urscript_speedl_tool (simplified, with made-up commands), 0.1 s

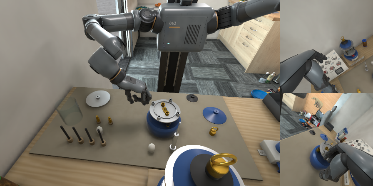R -14 411 417, 6 100 -4, 100 -6 -6, 37, tips 17 20 124, 26 74 125, 6 73 125, -13 41 67. L 322 61 316, 0 100 1, 8 -1 100, 96, tips 17 13 122, 29 -106 123, 6 -107 125, -18 -107 121. Base. Camera 562, -1 66 75, 100 2 0

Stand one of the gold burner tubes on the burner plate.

right: speedl(in_tool([-0.026, -0.220, 0.090, 0.04, 0.06, -0.20]), a=5)
right: rq_move(167)
right: set_thumb([0.000, 0.020, -0.005])
right: set_index([0.000, 0.000, 0.000])
right: set_middle([0.000, 0.000, 0.000])
right: set_ring([0.000, 0.000, 0.000])
left: speedl(in_tool([0.000, 0.000, 0.000, 0.00, 0.00, 0.00]), a=5)
left: rq_move(0)
left: set_thumb([0.000, 0.000, 0.000])
left: set_index([0.000, 0.000, 0.000])
left: set_middle([0.000, 0.000, 0.000])
left: set_ring([0.000, 0.000, 0.000])
set_base([0.000, 0.000, 0.00])
